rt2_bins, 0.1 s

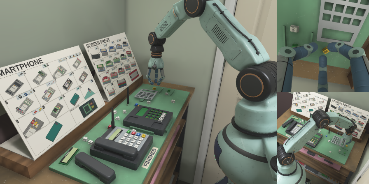R 426 -364 73, -3 3 -100, 93 -36 -4, 23, tips 0 -20 146, 17 10 146, -17 10 146. Base. Camera 159 755 526, 29 -86 -41, -95 -32 2

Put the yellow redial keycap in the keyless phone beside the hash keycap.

0 131 121 128 128 127 129 213 128 128 128 128 128 128 128 128 128 128 128 128
